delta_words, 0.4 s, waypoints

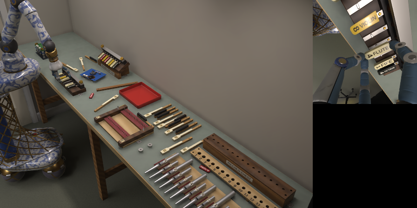R -673 1081 1876, 10 100 2, 93 -9 -36, 39, tips 0 -8 148, 56 33 148, -8 4 148. Base. Camera 1153, -1 57 82, 100 2 0

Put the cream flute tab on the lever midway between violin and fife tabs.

R left 1 down 6 away 1 cw 1 close 15t500504498i488492501m504500498 B500500500
